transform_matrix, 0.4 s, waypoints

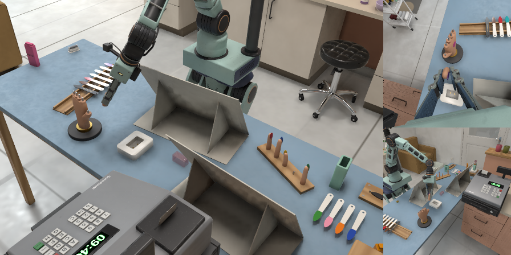R 595 -30 207, 23 -42 -88, -89 -46 -1, 18. Base. Camera 1279 861 998, -61 -46 -65, -62 78 2
matrix: 0.400 -0.886 0.233 0.595 -0.780 -0.463 -0.421 -0.030 0.481 -0.014 -0.877 0.207; gripper: 0.018
base: 0.000 0.000 0.000

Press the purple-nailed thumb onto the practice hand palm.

matrix: 0.176 -0.980 0.088 0.618 -0.910 -0.196 -0.366 -0.089 0.376 -0.016 -0.926 0.187; gripper: 0.009
